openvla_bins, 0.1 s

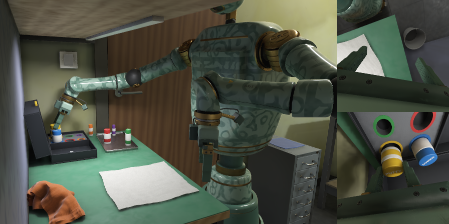R -535 62 1238, -42 90 -4, 46 18 -87, 43. L 96 147 693, -3 98 20, -5 20 -98, 110. Base. Camera 404, 3 -98 -19

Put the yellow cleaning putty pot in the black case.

128 130 128 128 128 128 85 128 128 128 128 128 128 255 128 128 128
